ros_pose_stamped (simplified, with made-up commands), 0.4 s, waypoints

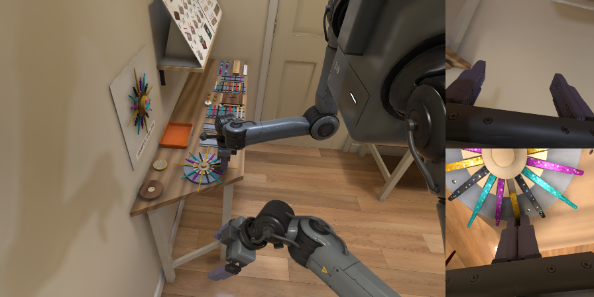R 348 -224 36, 0 0 -100, -2 -100 0, 6. L 330 210 156, 56 0 -83, 0 100 0, 94. Base. Camera 305 520 794, 5 -74 -67, -100 -9 3
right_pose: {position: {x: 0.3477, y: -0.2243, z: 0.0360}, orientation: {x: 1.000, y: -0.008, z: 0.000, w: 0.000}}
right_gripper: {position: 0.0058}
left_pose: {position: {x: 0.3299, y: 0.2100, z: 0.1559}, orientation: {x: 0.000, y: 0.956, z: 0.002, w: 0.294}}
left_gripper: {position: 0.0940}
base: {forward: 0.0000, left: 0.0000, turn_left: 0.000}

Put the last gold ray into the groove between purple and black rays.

right_pose: {position: {x: 0.3615, y: -0.2233, z: 0.0291}, orientation: {x: 1.000, y: -0.008, z: 0.001, w: 0.001}}
right_gripper: {position: 0.0000}
left_pose: {position: {x: 0.3302, y: 0.2101, z: 0.1561}, orientation: {x: 0.002, y: 0.956, z: -0.001, w: 0.293}}
base: {forward: -0.0001, left: -0.0001, turn_left: 0.000}
